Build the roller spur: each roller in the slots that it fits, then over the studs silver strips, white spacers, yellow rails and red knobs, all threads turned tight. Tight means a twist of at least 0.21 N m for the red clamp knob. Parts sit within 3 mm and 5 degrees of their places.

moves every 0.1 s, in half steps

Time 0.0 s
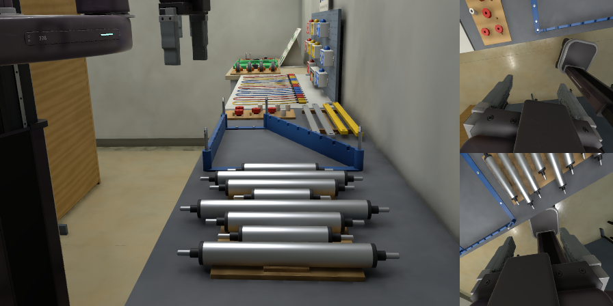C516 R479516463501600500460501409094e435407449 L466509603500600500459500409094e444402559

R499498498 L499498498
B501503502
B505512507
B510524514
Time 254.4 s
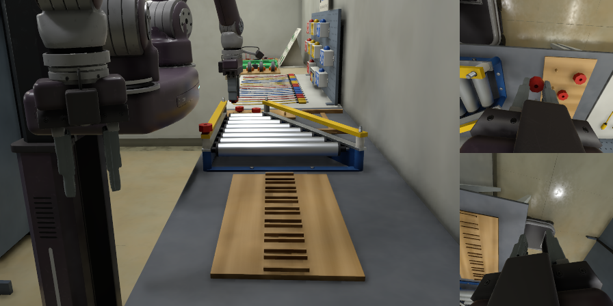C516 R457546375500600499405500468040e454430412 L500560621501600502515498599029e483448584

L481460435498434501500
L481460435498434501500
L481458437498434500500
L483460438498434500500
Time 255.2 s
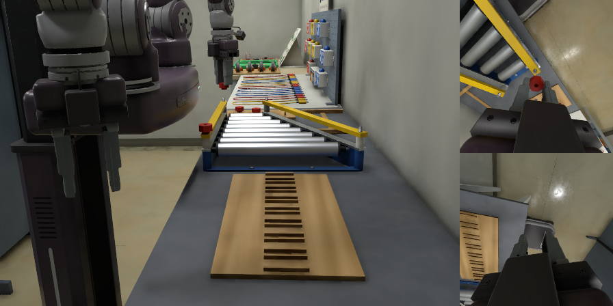C516 R457546375500600499405500468040e454430412 L493545598501600501435500576029e474432562

L495488480498478501500
L497494489498488501500
L498496493500494500500
hold
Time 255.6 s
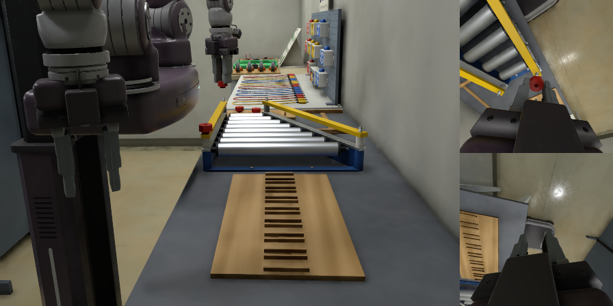C516 R457546375500600499405500468040e454430412 L492543595501600501428500570029e473430559

hold
hold
hold
hold
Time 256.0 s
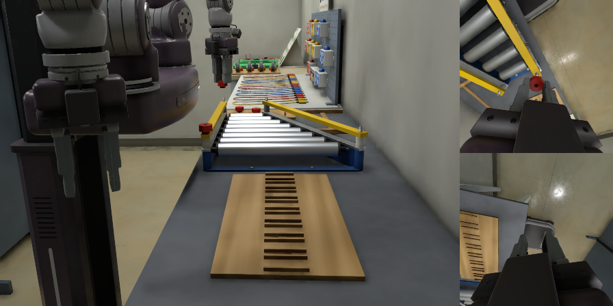C516 R457546375500600499405500468040e454430412 L492543595501600501428500570029e473430558

hold
hold
hold
L502500500
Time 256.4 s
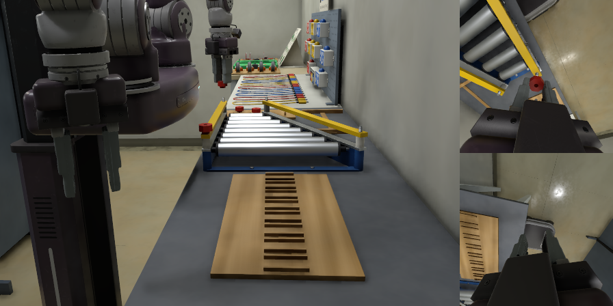C516 R457546375500600499405500468040e454430412 L492543595501600501428500570029e473430559

hold
hold
hold
L501514502
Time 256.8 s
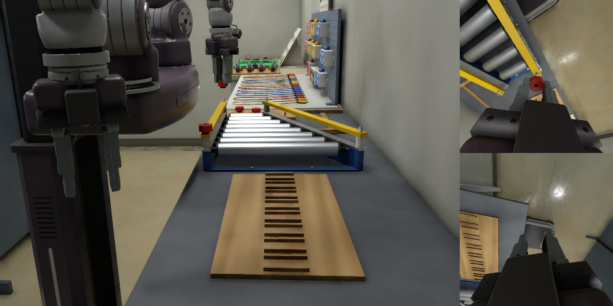C516 R457546375500600499405500468040e454430412 L493544595501600501428500570029e473430559

L501528504
L500534506
L501530504
L502522500
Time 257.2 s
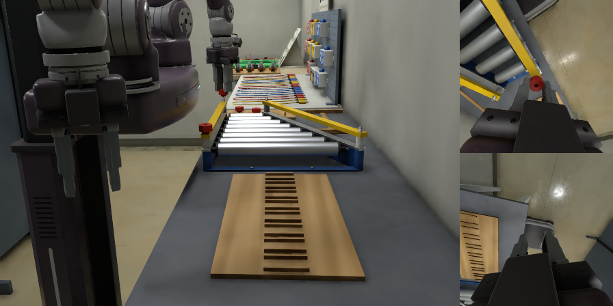C516 R457546375500600499405500468040e454430412 L493551596500600500428500570029e476434564

L500516500
L500514500
L500512500
L502506500
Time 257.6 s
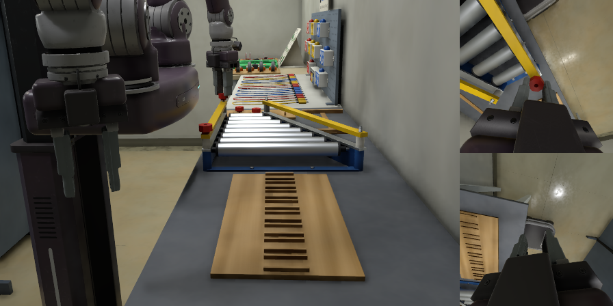C516 R457546375500600499405500468040e454430412 L493553596501600501428500570029e476435566

L502506500
hold
hold
L502506500500534500500
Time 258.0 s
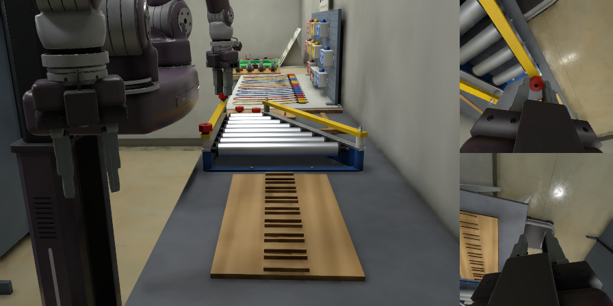C516 R457546375500600499405500468040e454430412 L493553596501600501431500572029e477436566

L502506500500570500500
L502506499500596500500
L502506499500608500500
L502506499500614500500
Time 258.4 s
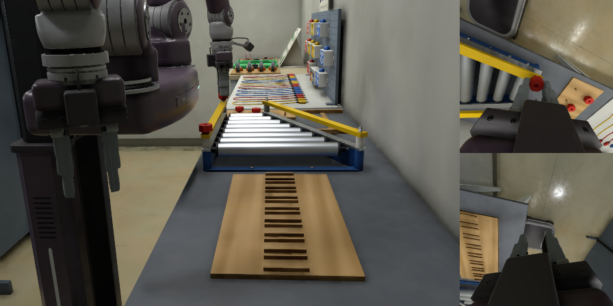C516 R457546375500600499405500468040e454430412 L493553596501600501495499600029e477435566

L502506499500616500500
L500506500500616500500
L500506500500616500500
L500506500502616500500
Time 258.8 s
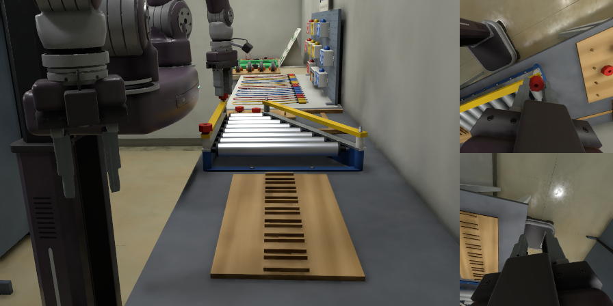C516 R457546375500600499405500468040e454430412 L493553596501600500572499569029e477436566

L500506500502616500500
L500506500500616500500
L500506500500616500500
L500506500500616500500
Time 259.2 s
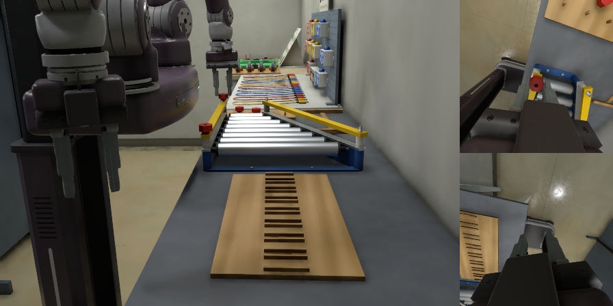C516 R457546375500600499405500468040e454430412 L492553596501600501600499491029e476435566

L502506500500616502500
L501506502502616500500
L501506502500616500500
L501506502500614502500
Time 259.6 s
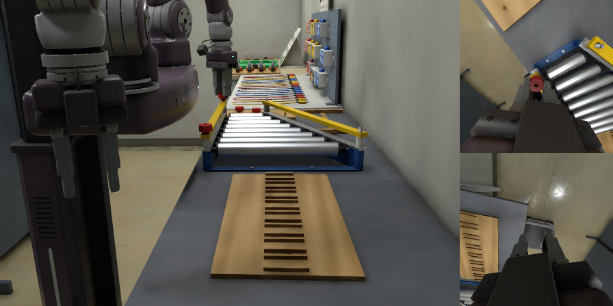C516 R457546375500600499405500468040e454430412 L492553596501600501558500419029e476436566

L501506502500614500500
L501506502500616500500
L501506502502616500500
L501506502502616500500
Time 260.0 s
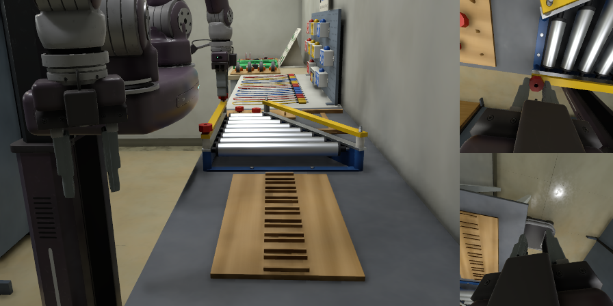C516 R457546375500600499405500468040e454430412 L492553596501600500477501403029e476436566

L502506500502616500500
L504506501502616500500
L504506501500616500500
L504506501500616500500
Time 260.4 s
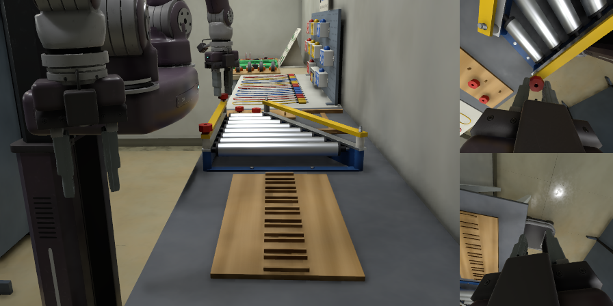C516 R457546375500600499405500468040e454430412 L492553596500600500412500453029e477436566

L504506501500612500500
L504506501500600500500
L502506500500580500500
L502506500500546500500
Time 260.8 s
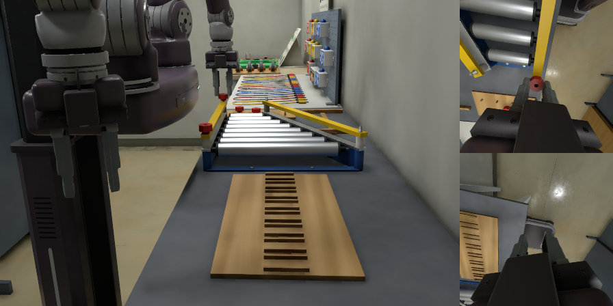C516 R457546375500600499405500468040e454430412 L492553596500600500401500517029e477436566

L502506500500518500500
hold
hold
L502500500
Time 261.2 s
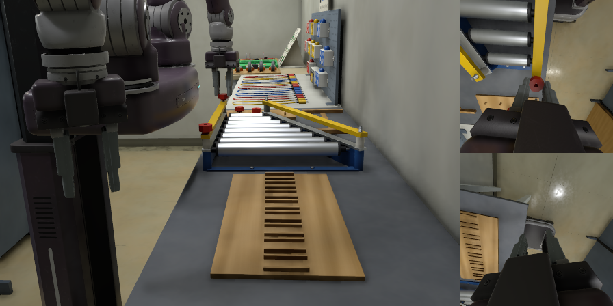C516 R457546375500600499405500468040e454430412 L492553596500600501402500521029e477436566

hold
hold
hold
hold
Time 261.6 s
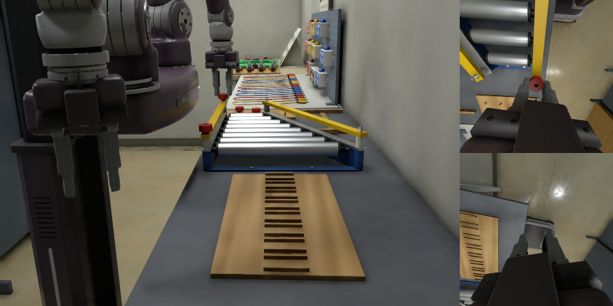C516 R457546375500600499405500468040e454430412 L492553596500600500402500521029e477436566

hold
hold
hold
L500500500500500500510
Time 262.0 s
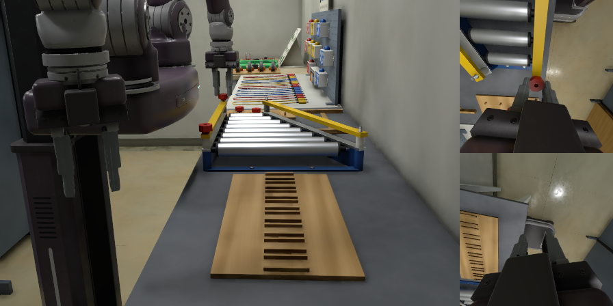C516 R457546375500600499405500468040e454430412 L492553596500600500402500521029e477436566

L500500500500500500508
hold
L502502500500480500500
L502504500500448500500
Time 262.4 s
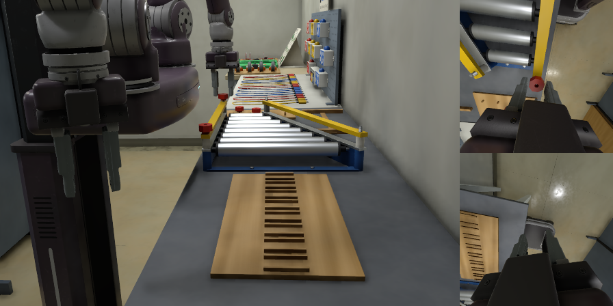C516 R457546375500600499405500468040e454430412 L493554596500600500400500510037e477436566

L500506498500418500500
L500504498500400500500
L500502500500394500500
L500502500500392500500
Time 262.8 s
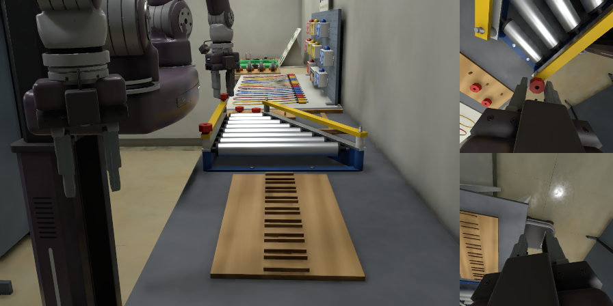C516 R457546375500600499405500468040e454430412 L493555596500600501420501440037e477436567

L500502500500390500500
L500502498500390500500
L500500498500390500500
L500500500500390500500
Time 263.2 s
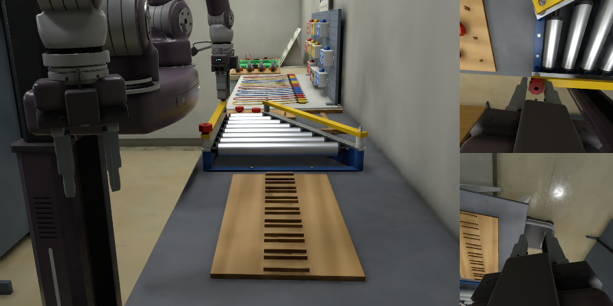C516 R457546375500600499405500468040e454430412 L493555596500600501489501401037e477436567

L500502500500390500500
L500502500500390500500
L500502500500390500500
L500502500500390500500
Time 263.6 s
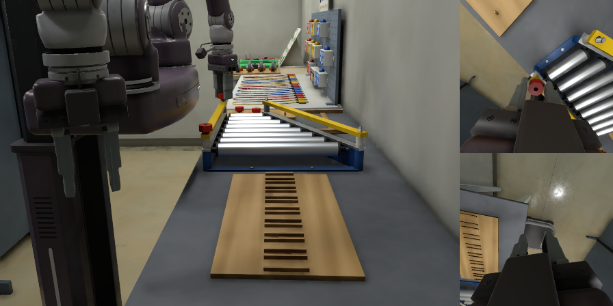C516 R457546375500600499405500468040e454430412 L493556596500600501566501425037e478437568

L500500498500390500500
L500500498500390500500
L500500500500390498500
L500500500500390498500
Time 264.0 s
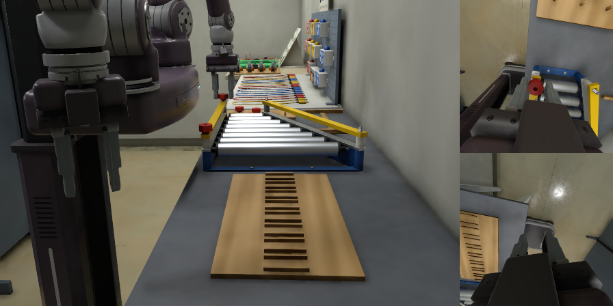C516 R457546375500600499405500468040e454430412 L493556596500600501600500497037e478437568

L500498500498390500500
L500498500498390500500
L500500500500390500500
L500500500502390500500
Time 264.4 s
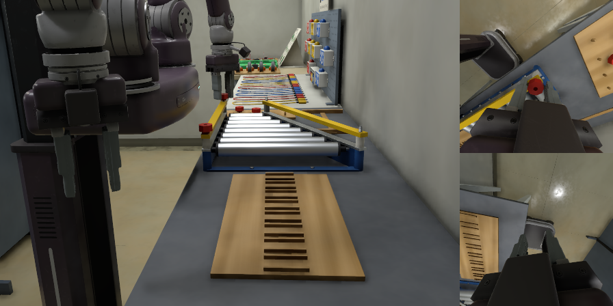C516 R457546375500600499405500468040e454430412 L493556596500600500577500564037e478437568

L500498500500390500500
L500498500500390498500
L500500500500390500500
L500500498500392500500
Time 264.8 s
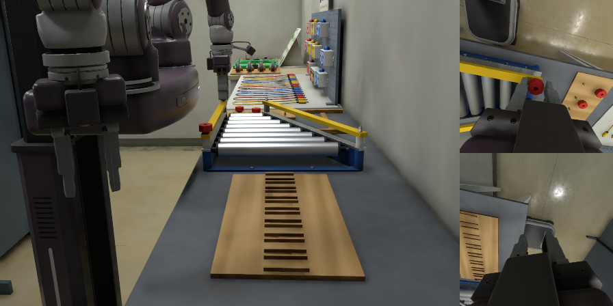C516 R457546375500600499405500468040e454430412 L492556596500600500495500600037e478437568

L500498500500402500500
L500498500500416500500
L500500500500444500500
L500500500502476500500
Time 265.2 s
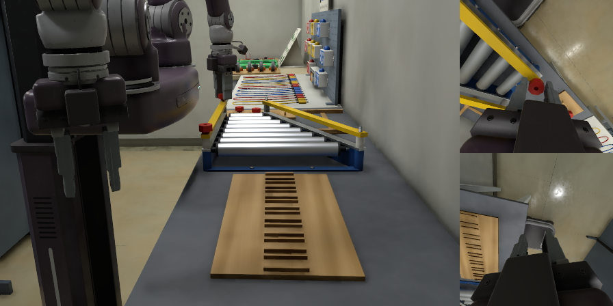C516 R457546375500600499405500468040e454430412 L492556596500600500446500584037e478437568

hold
L502498500500500500500
hold
L500500500500500500463
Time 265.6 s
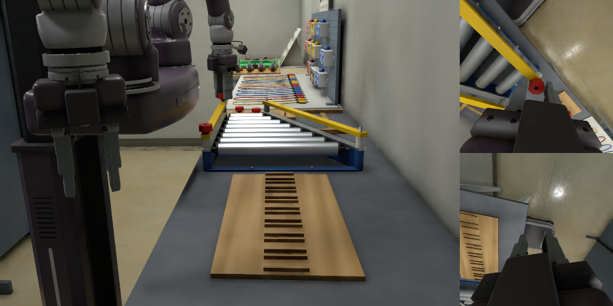C516 R457546375500600499405500468040e454430412 L493556596500600501445500584034e478437568

hold
hold
hold
hold
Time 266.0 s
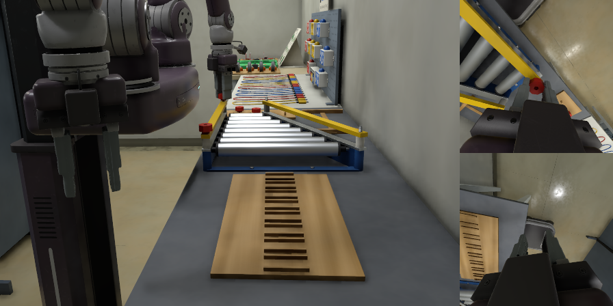C516 R457546375500600499405500468040e454430412 L493556596500600501445499584029e478437568

L500500498500522500500
L500500498500554500500
L500500500500580500500
L500500500500598500500
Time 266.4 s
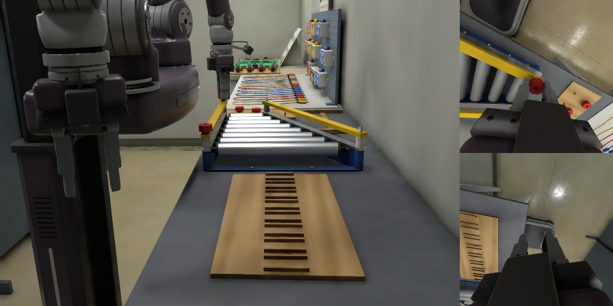C516 R457546375500600499405500468040e454430412 L493556596500600501477499597029e478437568

L500500500500608500500
L500500500500610500500
L500500502500610500500
L500500502500610500500
